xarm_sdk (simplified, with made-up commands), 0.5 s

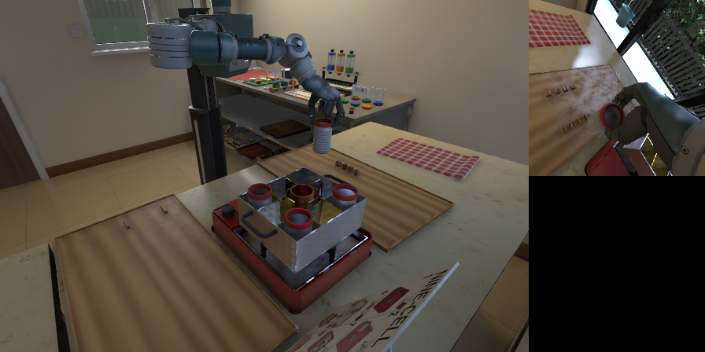R 543 -151 994, 0 0 -100, 98 18 0, 46, tips 15 15 124, 24 77 125, 6 75 125, -10 43 56, -22 42 51. Base. Camera 831 -929 1277, -47 72 -50, 84 54 -2
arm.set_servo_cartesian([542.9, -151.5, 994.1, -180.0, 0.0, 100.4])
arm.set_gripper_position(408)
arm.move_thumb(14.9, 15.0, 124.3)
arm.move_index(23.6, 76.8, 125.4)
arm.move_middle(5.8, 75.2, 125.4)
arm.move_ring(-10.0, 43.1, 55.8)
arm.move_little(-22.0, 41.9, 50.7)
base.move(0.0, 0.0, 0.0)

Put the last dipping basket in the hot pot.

arm.set_servo_cartesian([563.6, -265.0, 1040.6, -179.9, 0.1, 100.4])
arm.set_gripper_position(276)
arm.move_thumb(17.0, 40.7, 119.3)
arm.move_index(22.1, 63.3, 123.3)
arm.move_middle(5.8, 62.9, 122.2)
arm.move_ring(-10.3, 42.5, 56.0)
arm.move_little(-21.4, 41.5, 50.8)
